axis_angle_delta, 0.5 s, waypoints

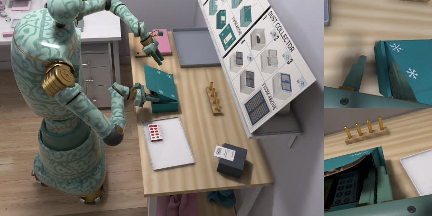R 510 -87 93, 94 -2 -34, -3 -100 -1, 2. L 560 154 140, 53 -31 -79, -33 -93 15, 39. Base. Camera 323 -1259 1348, 12 66 -74, 99 -13 4

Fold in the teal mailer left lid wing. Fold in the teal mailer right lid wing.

right position: 0.0 0.0 0.0; rotation: -0.17 0.96 -0.24 0.3; gripper: 0.0
left position: 3.5 -6.7 -0.7; rotation: -0.04 0.75 -0.66 20.6; gripper: 7.5
base: 0.0 0.0 0.0
